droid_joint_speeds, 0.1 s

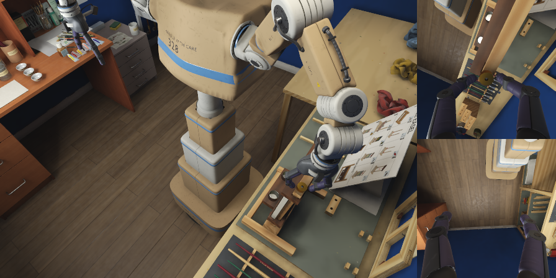R joints 146 27 -114 104 -83 48 70, 338 -231 541, 0 0 -100, 0 100 0, 126, tips 0 -74 146, 0 74 147. L joints 154 26 119 105 22 45 73, 227 579 400, 1 -13 -99, -54 83 -11, 36, tips 0 27 146, 0 -26 146. Torso joints 646. Base. Camera 643 673 1100, -41 -46 -79, -68 73 -6

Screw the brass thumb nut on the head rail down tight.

[0.00, 0.00, 0.00, 0.00, 0.00, 0.00, 0.00, 0.00, 0.000, 0.000, 0.000, 0.000, 0.000, 0.000, 0.02, 0.01, 0.01, -0.01, -0.03, 0.02, 0.12, 0.75, 0.000, -0.048, 0.000, 0.000, 0.043, 0.001, 0.000, 0.000, 0.000, 0.00]
